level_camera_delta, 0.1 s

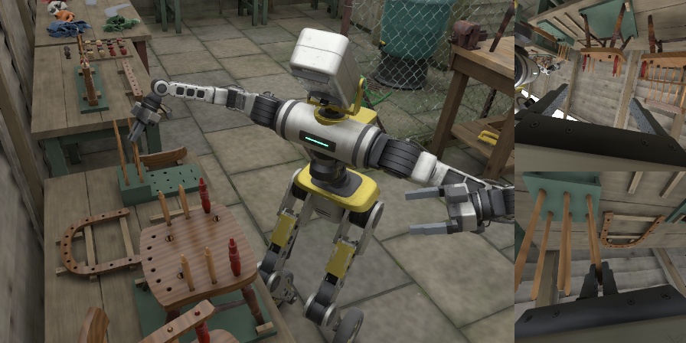R -431 799 1307, -48 76 -44, 68 0 -74, 9. L 370 615 715, -92 34 20, -21 0 -98, 110. Base. Camera 1089, 2 58 81, 100 -3 0

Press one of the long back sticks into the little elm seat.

R500493500500500500491
